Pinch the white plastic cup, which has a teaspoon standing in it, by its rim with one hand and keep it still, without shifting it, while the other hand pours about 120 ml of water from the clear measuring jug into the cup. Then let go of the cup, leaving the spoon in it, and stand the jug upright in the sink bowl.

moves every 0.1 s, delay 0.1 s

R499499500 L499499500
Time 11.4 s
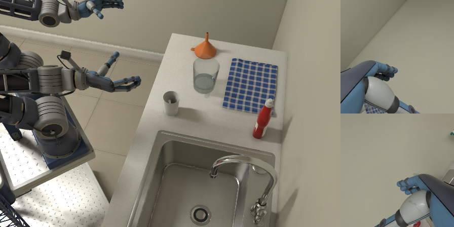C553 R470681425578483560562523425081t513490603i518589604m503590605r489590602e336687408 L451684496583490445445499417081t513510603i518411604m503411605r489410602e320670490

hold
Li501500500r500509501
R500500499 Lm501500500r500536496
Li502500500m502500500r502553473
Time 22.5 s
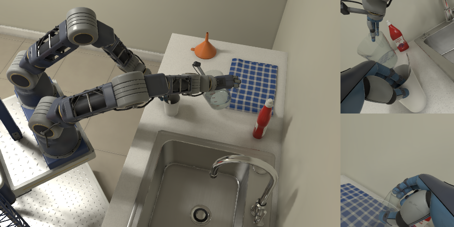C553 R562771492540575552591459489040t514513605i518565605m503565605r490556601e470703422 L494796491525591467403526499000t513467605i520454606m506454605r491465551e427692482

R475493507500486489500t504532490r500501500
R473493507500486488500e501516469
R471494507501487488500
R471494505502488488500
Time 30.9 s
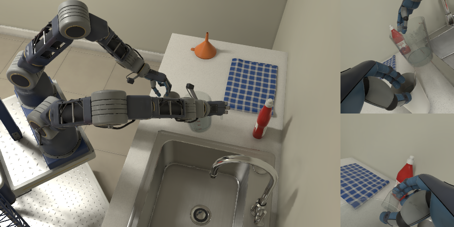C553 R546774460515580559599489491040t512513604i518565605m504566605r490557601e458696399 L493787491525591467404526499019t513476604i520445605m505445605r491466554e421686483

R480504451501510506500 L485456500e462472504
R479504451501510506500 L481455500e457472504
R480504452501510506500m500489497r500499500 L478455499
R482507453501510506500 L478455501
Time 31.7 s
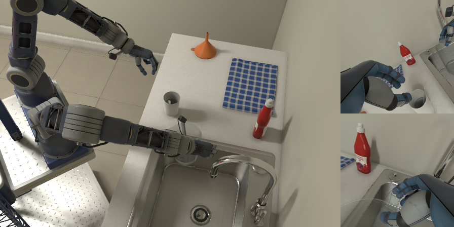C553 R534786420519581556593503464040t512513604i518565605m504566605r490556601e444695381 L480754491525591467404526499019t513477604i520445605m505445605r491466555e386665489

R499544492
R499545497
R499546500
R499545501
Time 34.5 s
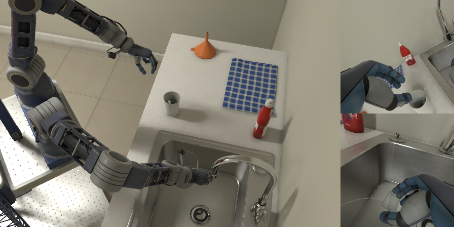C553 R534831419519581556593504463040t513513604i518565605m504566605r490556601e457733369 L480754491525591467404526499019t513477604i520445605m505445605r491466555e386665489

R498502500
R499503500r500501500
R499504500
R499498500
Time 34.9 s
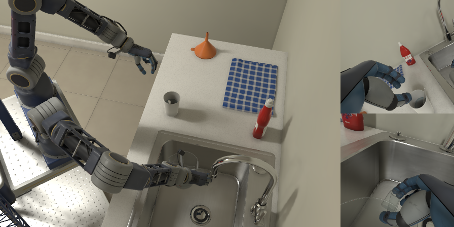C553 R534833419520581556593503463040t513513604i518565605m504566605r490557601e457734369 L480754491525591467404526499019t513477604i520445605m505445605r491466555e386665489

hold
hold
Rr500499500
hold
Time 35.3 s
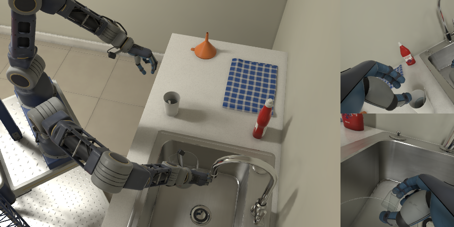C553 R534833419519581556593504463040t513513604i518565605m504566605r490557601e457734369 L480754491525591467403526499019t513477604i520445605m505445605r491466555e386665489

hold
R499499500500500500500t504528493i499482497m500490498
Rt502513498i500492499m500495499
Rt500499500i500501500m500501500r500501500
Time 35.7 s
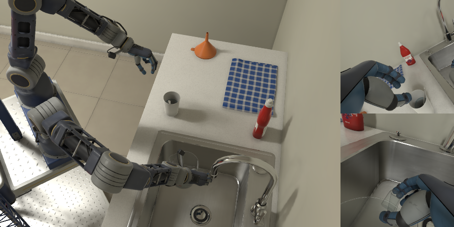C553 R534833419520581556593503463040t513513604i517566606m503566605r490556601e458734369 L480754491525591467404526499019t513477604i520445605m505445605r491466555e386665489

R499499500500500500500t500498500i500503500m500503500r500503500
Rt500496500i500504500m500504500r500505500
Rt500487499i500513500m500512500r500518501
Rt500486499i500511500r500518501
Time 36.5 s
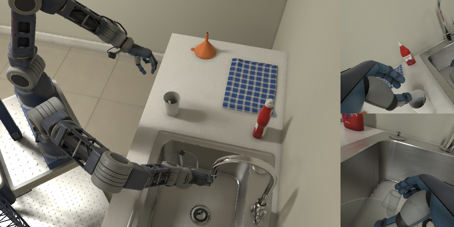C553 R534833419520581556593503463067t513499604i518578606m503579606r490578602e458734369 L480754491525591467404526499019t513477604i520445605m505445605r491466555e386665489

R499498500
R499496500
R498491499
R498485497
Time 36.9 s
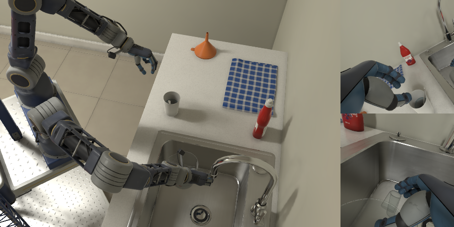C553 R534832419520581556593503463067t513500604i518578606m503579606r490579602e457734369 L480754491525591467403526499019t513477604i520445605m505445605r491466555e386665489

R497477496
R495470495
R493463496
R491459499
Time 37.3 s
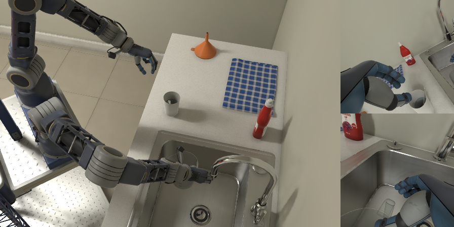C553 R532820417520581556593503463067t513500604i518578606m503579606r490579602e453722370 L480754491525591467404526499019t513477604i520445605m505445605r491466555e386665489

R487455503
R484451504
R483450505
R483451505
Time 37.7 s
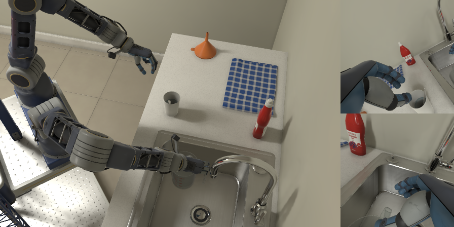C553 R527800418520581556593503462067t513500604i518578606m503579606r490579602e444703374 L480754491525591467403526499019t513477604i520445605m505445605r491466555e386665489

R485457505
R487466504
R492479503
R496491501
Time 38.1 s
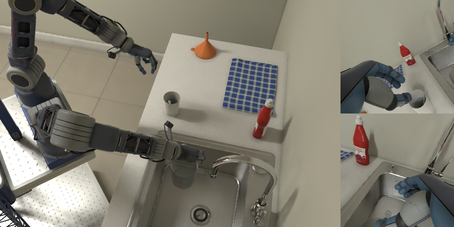C553 R522786420520581556593503462067t513500604i518578606m503579606r490579602e436692378 L480754491525591467403526499019t513477604i520445605m505445605r491466555e386665489

hold
hold
R499499500
hold
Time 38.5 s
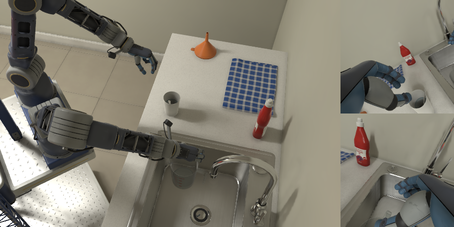C553 R522785420520581556593503463067t513500604i518578606m503579606r490579602e435691379 L480754491525591467404526499019t513477604i520445605m505445605r491466555e386665489

hold
hold
hold
hold
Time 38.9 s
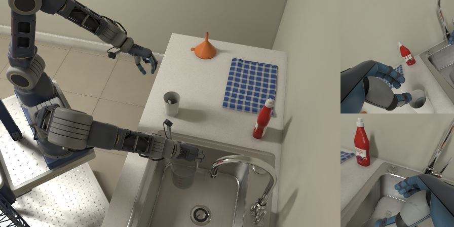C553 R522785420520581556593503463067t513500604i518578606m503579606r490579602e435691379 L480754491525591467404526499019t513477604i520445605m505445605r491466555e386665489

hold
hold
hold
hold
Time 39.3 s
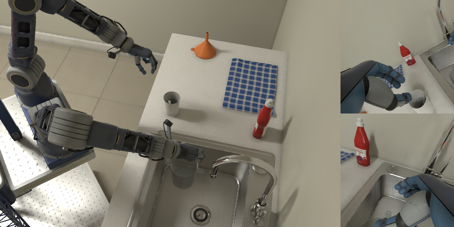C553 R522785420520581556593503463067t513500604i518578606m503579606r490579602e435691379 L480754491525591467404526499019t513477604i520445605m505445605r491466555e386665489

hold
hold
hold
hold
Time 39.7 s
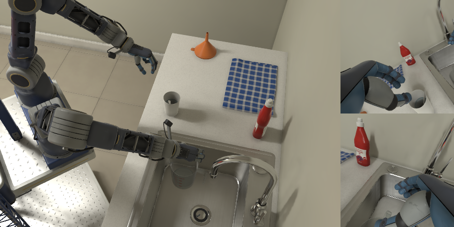C553 R522785420520581556593503463067t513500604i518578606m503579606r490579602e435691379 L480754491525591467404526499019t513477604i520445605m505445605r491466555e386665489

done
